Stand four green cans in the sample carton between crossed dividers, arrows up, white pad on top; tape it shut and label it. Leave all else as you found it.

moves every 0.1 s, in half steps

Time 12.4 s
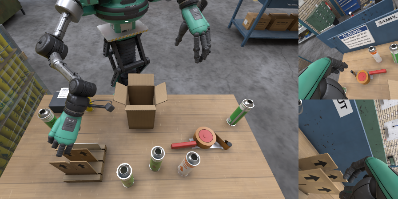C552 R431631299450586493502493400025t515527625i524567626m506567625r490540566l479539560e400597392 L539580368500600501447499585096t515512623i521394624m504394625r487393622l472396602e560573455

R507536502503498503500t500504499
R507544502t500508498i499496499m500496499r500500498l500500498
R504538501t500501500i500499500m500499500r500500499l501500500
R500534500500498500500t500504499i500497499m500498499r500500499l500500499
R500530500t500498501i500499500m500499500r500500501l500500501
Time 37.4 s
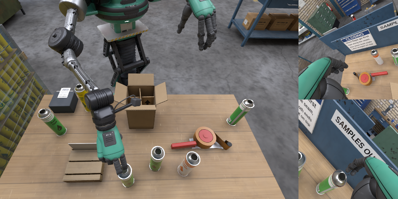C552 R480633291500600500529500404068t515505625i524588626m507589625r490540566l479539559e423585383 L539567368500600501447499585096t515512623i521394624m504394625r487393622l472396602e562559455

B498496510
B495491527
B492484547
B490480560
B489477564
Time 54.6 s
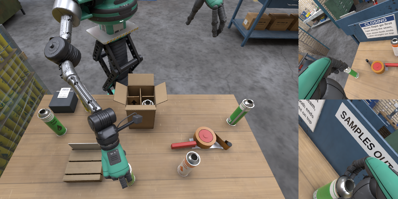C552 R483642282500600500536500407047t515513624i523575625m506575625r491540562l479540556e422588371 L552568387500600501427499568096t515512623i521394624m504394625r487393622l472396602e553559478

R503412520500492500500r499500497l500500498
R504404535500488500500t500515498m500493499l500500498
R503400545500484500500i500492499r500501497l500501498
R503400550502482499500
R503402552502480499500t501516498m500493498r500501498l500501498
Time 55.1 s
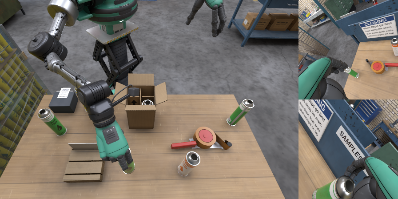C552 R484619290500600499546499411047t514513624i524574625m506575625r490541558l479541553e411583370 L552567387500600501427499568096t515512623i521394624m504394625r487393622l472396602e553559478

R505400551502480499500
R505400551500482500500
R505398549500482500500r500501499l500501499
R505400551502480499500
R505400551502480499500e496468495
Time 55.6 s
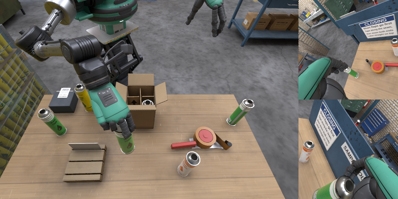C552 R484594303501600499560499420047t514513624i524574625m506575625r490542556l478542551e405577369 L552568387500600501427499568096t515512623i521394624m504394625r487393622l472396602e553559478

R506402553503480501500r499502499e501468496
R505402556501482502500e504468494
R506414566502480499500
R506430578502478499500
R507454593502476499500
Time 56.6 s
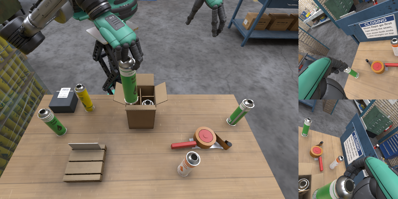C552 R487573345501600499584499446047t514513624i524574625m506575625r490543556l478542551e396571371 L552567387500600501427499568096t515512623i521394624m504394625r487393622l472396602e553559478

R505522562503490501500
R505516545502492499500
R504510530502494499500
R502506518
R501504508
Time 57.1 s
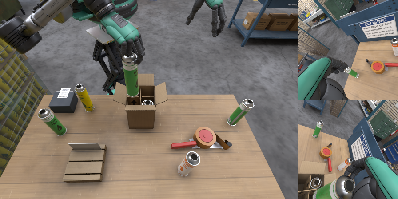C552 R487577356500600500587500451047t514513624i524574625m506575625r490543556l478542551e393572372 L552567387500600501427499568096t515512623i521394624m504394625r487393622l472396602e553559478

R499502504
hold
Rt502516498i498492499m500492498
hold
hold
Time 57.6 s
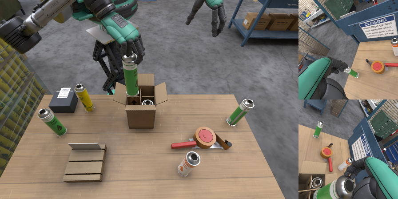C552 R487578356500600500587500451047t515513624i524574626m506575625r490543556l478542551e392572372 L552567387500600501427499568096t515512623i521394624m504394625r487393622l472396602e553559478

R500514500496498499500
R498530501494498500500
R498546501
R498548501
R498542501
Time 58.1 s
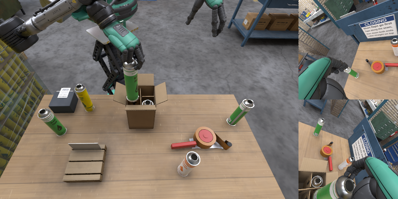C552 R487586356500600497588499452047t515513624i523574626m506575625r490543556l478542551e388572374 L552567387500600501427499568096t515512623i521394624m504394625r487393622l472396602e553559478

R500528500
R500520500
R500516500
R499516498
R499516498
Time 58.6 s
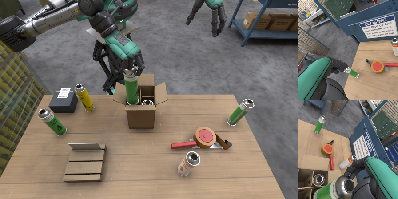C552 R487592356500600497588499452047t515513624i523574626m506575625r490543556l478542551e386572375 L552567387500600501427499568096t515512623i521394624m504394625r487393622l472396602e553559478

R499518498
R500518500
hold
R501504502
hold
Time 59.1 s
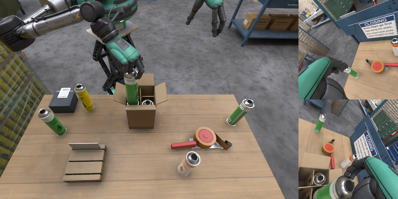C552 R487595356500600497588499452047t515513624i523574626m506575625r490543556l478542551e385572376 L552567387500600501427499568096t515512623i521394624m504394625r487393622l472396602e553559478

hold
hold
R498520501498502501500
R498544501t500516498
R498570501
R501582502
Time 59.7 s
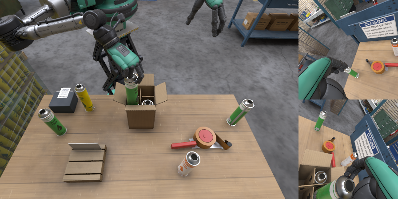C552 R487603355500600497587498451047t515513624i523574626m506575625r490543556l478542551e383572377 L552567387500600501427499568096t515512623i521394624m504394625r487393622l472396602e553559478

R499590503
R499590503
R499590503
R499586503e499510503
R499566503
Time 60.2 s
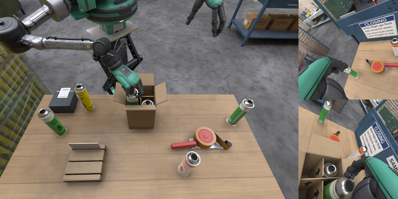C552 R487626356500600497587499452047t514513624i523574626m506575625r490543556l478542551e381575378 L552568387500600501427499568096t515512623i521394624m504394625r487393622l472396602e553559478

R500544500
R501528502
R498522501t501512499i500494499m500494498
R494510502t500504500i500498500m500498500
R492502503t500499500i500501500m500501500
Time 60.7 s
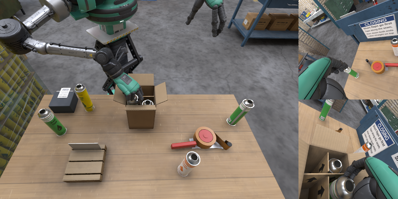C552 R487634356500600497587499451047t514512624i524574626m506575625r490543556l478542551e381577378 L552567387500600501427499568096t515512623i521394624m504394625r487393622l472396602e553559477

Rt500499500i499502500
R496498501t500498500i499502500m500502500
Rt500498500i500502500m500502500
Rt500496500i500506500m500506500r500499501l500499501
Ri500507500r500499502l500500503
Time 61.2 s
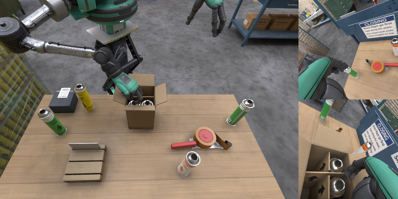C552 R486634356500600497587498451053t514510624i523578626m506579625r490543556l478542551e380576379 L552567387500600501427499568096t515512623i521394624m504394625r487393622l472396602e553559477

Ri500505500r500498506l500499504
Rt501497500r500499504l501498506
Rr500498506l501498503
Rr500499505l501499502
Rl500500502 Li501500500r500505501
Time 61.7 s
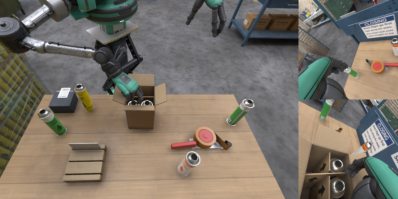C552 R486634356500600497587498451060t515508625i523583626m507582625r490540564l478540557e380576379 L552568387500600501427499568096t515512623i521394624m504394625r487393622l472396602e553559477

Lm501500500r500528499l501515506
Rr500500501 Li502500500m502500500r501560477l505546502
Rt500499500 Li502500500r502559452l507563478
Lr504535447l506548454
Rl501499501 Lr503508466l504520458
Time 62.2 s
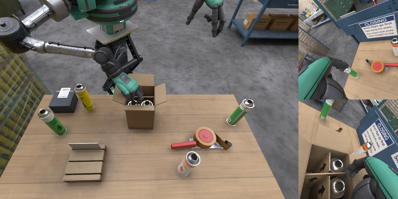C552 R486634356500600497587499451060t515508625i523583626m507582625r490540566l478540559e380576379 L552567387500600501427499568096t515512623i523395624m506394625r490460579l478460584e553559477

Lr500500488l501501479
Lr500500497l500499493
R500490500 L505504507t500496501i500507501m500504500
R500466500 L519512525t500490501i500513501m500510500l500500497
R500440500t500500499 L539524545t500489501i500514501m500512500
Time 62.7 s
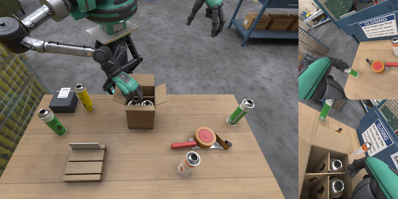C552 R486631356500600497587499451061t515507625i523583626m507582625r490540566l479539560e380575379 L554569389500600501427500568093t515508624i524402626m506398625r490460566l478461560e554560479

R501430502t500503500 L557534565t500487500i500510500m500512500
R503430501t500504500 L565540577t500495500i500504500m500505500
R503436501 L568544580t500495500i500502500m500505500
R500442500 L568544578t500494500i500502500e533534594
R499456498 L568544578t500498500i500501500m500501500e527526594
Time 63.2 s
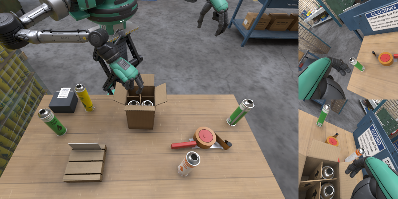C552 R486615356500600496587498451057t515511624i523583626m507582625r490540566l479539560e380571378 L569579408500600500427500568070t515496624i524412626m506410625r490460566l478461559e564570499

R499470498 L566542579t500496500i500501500m500502500
R500482500 L566544579t500501500i500499500
R500490500 L568542578
L568544578
R500498500 L568542578
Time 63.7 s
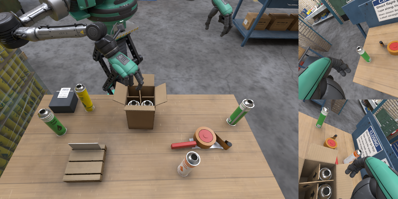C552 R486610356500600497587498451057t515511624i523583626m507582625r490540566l479539560e380571378 L586590428500600500427499568067t515494624i524411626m506412625r490460566l478461559e566576523

L568542580
L567544580
L566544579e484494582
L568544578e482488576
L568542578
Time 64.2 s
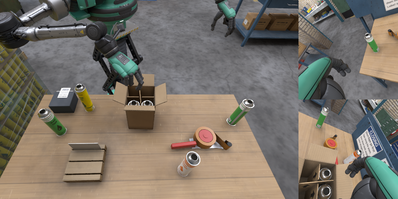C552 R486610356500600497587498451057t515511624i523583626m507582625r490540566l479539560e380571378 L602601448500600500427499568068t515494624i524411626m506412625r490460566l478461559e562576544

L568544578
R500500500 L568542578
L568542578499500498500
L567544580
L567544580
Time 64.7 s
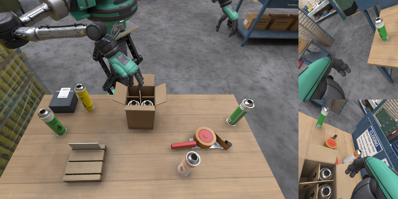C552 R486610356500600497587498451057t515511624i523583626m507582625r490540566l479539560e380571378 L619612468500600500427500569068t515494624i524411626m506412625r490460566l478461559e557573557

L568544578
L568542578
L568544578
L568544580
L566544579
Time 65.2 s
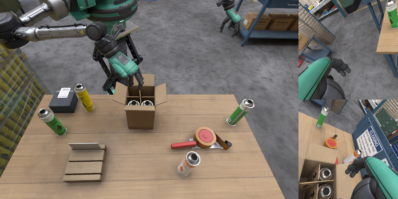C552 R486610356500600497587498451057t515511624i523583626m507582625r490540566l479539560e380571378 L636623489500600500427500569068t515494624i524411626m506412625r490460566l478461559e555572560

L562540574
L554534562
L543526549
L532520535
L521514524
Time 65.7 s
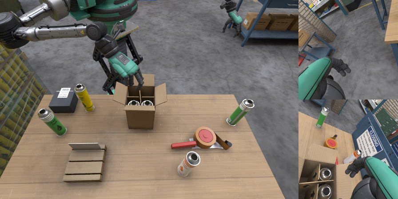C552 R486610356500600497587498451057t515511624i523583626m507582625r490540566l479539560e380571378 L648632504500600500427500569068t515494624i524411626m506412625r490460566l478461559e556576557

L512506515
L505502507
L503500501
hold
hold
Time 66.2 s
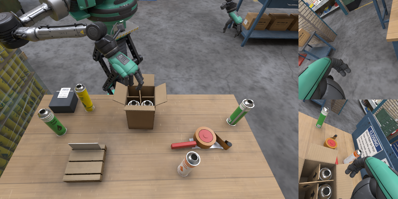C552 R486610356500600497587498451057t515511624i523583626m507582625r490540566l479539560e380571378 L650633506500600500427500569068t515494624i524411626m506412625r490460566l478461559e557577556

hold
B500500498
B501502492
B502504481
L500500500 B503507468
B503509456
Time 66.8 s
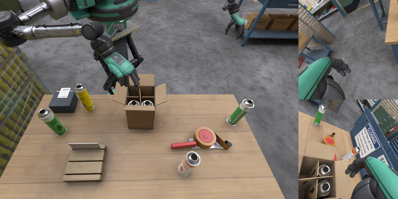C552 R481610355500600497585498447057t515511624i523583626m507582625r490540566l479539560e377571382 L652632497500600500431500572068t515494624i524411626m506412625r490460566l478461559e562577551

B504512446
B506514437
B507515430
B507516424
B507517419
